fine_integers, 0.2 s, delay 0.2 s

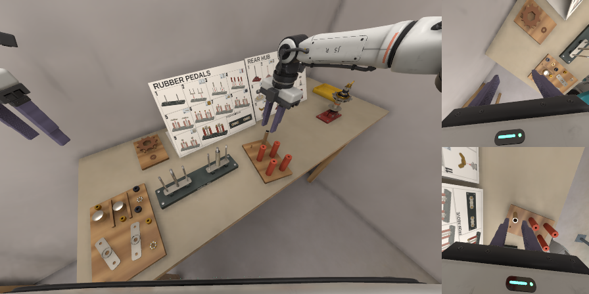R 594 -198 122, 0 0 -100, -86 -52 0, 36. L 434 453 228, 0 0 -100, -22 -97 0, 92. Base. Head -1 48. Camera 149 -1 498, 67 -1 -75, -2 -100 0
59365,-19806,12159,-27357,15407,-10,3598,43358,45285,22845,-31184,3541,-27,9192,0,0,0,-164,8417

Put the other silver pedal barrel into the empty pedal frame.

59331,-19758,11936,-27367,15372,-76,3598,43349,45291,22842,-31182,3542,-22,9192,-1,5,0,-159,8418
